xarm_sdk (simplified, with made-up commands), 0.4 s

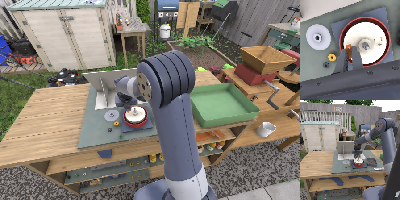R 548 150 121, 26 0 -97, -2 -100 0, 12. Base. Camera 21 136 690, 70 -15 -70, -22 -98 0
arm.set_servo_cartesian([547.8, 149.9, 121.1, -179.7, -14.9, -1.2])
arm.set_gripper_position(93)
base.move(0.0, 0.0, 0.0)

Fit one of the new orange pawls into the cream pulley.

arm.set_servo_cartesian([548.2, 150.2, 115.3, -179.7, -15.0, -1.2])
arm.set_gripper_position(2)
base.move(0.0, -0.2, 0.0)
